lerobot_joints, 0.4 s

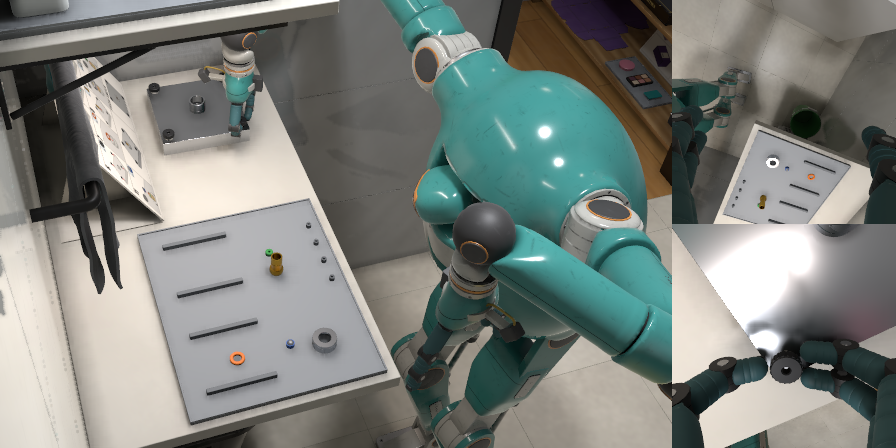R joints 26 111 -38 111 -78 62 -41, 329 -501 36, 0 -1 -100, -54 -84 1, 23, tips 0 -21 130, 12 20 130, -12 20 131. L joints 112 96 -64 115 -58 109 66, 339 320 319, -1 0 -100, 96 26 -1, 126, tips 0 75 145, 12 -74 147, -12 -74 147. Torso joints 468. Base. Camera 849 885 1350, -33 -59 -74, -90 42 6
{"right_j1.pos": 25.9, "right_j2.pos": 111.2, "right_j3.pos": -37.6, "right_j4.pos": 111.3, "right_j5.pos": -77.6, "right_j6.pos": 61.6, "right_j7.pos": -40.7, "right_grip.pos": 19, "right_thumb_x.pos": 0.0, "right_thumb_y.pos": -20.7, "right_thumb_z.pos": 129.5, "right_index_x.pos": 11.5, "right_index_y.pos": 19.7, "right_index_z.pos": 130.4, "right_middle_x.pos": -11.5, "right_middle_y.pos": 19.8, "right_middle_z.pos": 130.8, "left_j1.pos": 112.1, "left_j2.pos": 95.6, "left_j3.pos": -64.3, "left_j4.pos": 114.6, "left_j5.pos": -58.1, "left_j6.pos": 109.4, "left_j7.pos": 66.3, "left_grip.pos": 100, "left_thumb_x.pos": 0.0, "left_thumb_y.pos": 75.1, "left_thumb_z.pos": 145.4, "left_index_x.pos": 11.5, "left_index_y.pos": -74.0, "left_index_z.pos": 146.6, "left_middle_x.pos": -11.5, "left_middle_y.pos": -74.0, "left_middle_z.pos": 146.6, "t1.pos": 468.4, "forward.pos": 0.0, "left.pos": 0.0, "turn_left.pos": 0.0}

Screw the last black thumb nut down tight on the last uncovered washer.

{"right_j1.pos": 25.4, "right_j2.pos": 111.8, "right_j3.pos": -37.6, "right_j4.pos": 111.5, "right_j5.pos": -76.9, "right_j6.pos": 61.0, "right_j7.pos": -96.2, "right_grip.pos": 19, "right_thumb_x.pos": 0.0, "right_thumb_y.pos": -20.6, "right_thumb_z.pos": 129.6, "right_index_x.pos": 11.5, "right_index_y.pos": 18.9, "right_index_z.pos": 130.2, "right_middle_x.pos": -11.5, "right_middle_y.pos": 19.4, "right_middle_z.pos": 130.7, "left_j1.pos": 112.1, "left_j2.pos": 95.6, "left_j3.pos": -64.3, "left_j4.pos": 114.6, "left_j5.pos": -58.1, "left_j6.pos": 109.4, "left_j7.pos": 66.3, "left_grip.pos": 100, "left_thumb_x.pos": 0.0, "left_thumb_y.pos": 75.1, "left_thumb_z.pos": 145.4, "left_index_x.pos": 11.5, "left_index_y.pos": -74.0, "left_index_z.pos": 146.6, "left_middle_x.pos": -11.5, "left_middle_y.pos": -74.0, "left_middle_z.pos": 146.6, "t1.pos": 468.5, "forward.pos": -0.2, "left.pos": -0.2, "turn_left.pos": 0.0}
